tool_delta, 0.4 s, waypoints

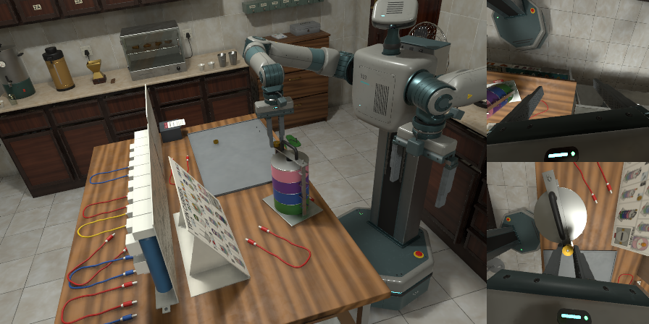R 51 661 1155, 0 100 0, -99 0 -14, 27. L 389 610 755, 0 100 0, 50 0 -87, 128. Base. Camera 915, -6 53 84, 99 11 0

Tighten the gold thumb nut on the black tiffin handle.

R499499500500500615473 L500500500500500500500 B500500500
